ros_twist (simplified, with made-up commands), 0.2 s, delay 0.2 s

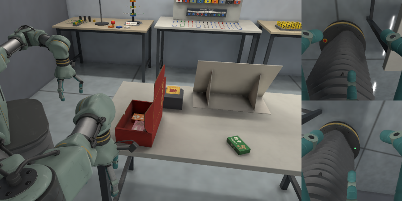R 319 -336 924, 0 0 -100, -82 -58 0, 100, tips 0 -58 147, 50 29 147, -50 29 147. L 357 266 921, 0 0 -100, 99 -17 0, 101, tips 0 58 147, 50 -29 147, -51 -29 146. Base. Camera 193 -810 1469, 44 74 -50, 86 -51 1

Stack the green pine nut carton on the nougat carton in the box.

right_twist: {linear: {x: -0.001, y: -0.011, z: -0.004}, angular: {x: 0.01, y: 0.00, z: 0.00}}
right_gripper: {position: 0.100}
right_thumb: {thumb_x: 0.000, thumb_y: 0.000, thumb_z: 0.000}
right_index: {index_x: 0.000, index_y: 0.000, index_z: 0.000}
right_middle: {middle_x: 0.000, middle_y: 0.000, middle_z: 0.000}
left_twist: {linear: {x: -0.001, y: -0.011, z: 0.004}, angular: {x: 0.02, y: 0.00, z: 0.00}}
left_gripper: {position: 0.101}
left_thumb: {thumb_x: 0.000, thumb_y: 0.000, thumb_z: 0.000}
left_index: {index_x: 0.000, index_y: 0.000, index_z: 0.000}
left_middle: {middle_x: 0.000, middle_y: 0.000, middle_z: 0.000}
cmd_vel: {linear: {x: 0.055, y: -0.211}, angular: {z: 0.43}}
